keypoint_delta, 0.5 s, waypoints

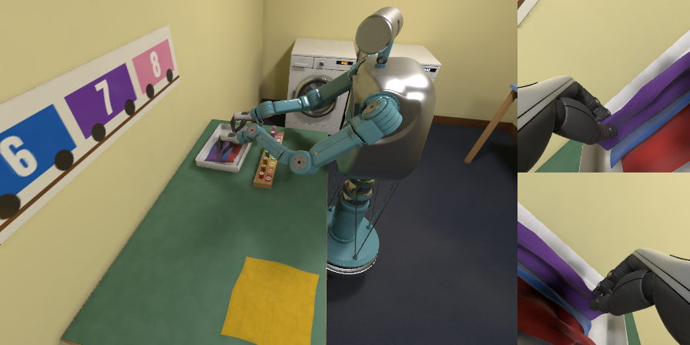R -125 757 1217, -38 92 9, -89 -40 23, 0, tips 15 38 126, 21 53 126, 5 52 127. L -172 755 1027, -39 92 10, 89 40 -22, 0, tips 15 -38 125, 21 -53 126, 4 -52 126. Base. Camera 818, 0 66 75, 100 -1 0

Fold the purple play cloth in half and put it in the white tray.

R505504498510504498502502500t502520493i499489495m500493497 L504504499507502499507504499t501482493i499513495m501506496 B500500500
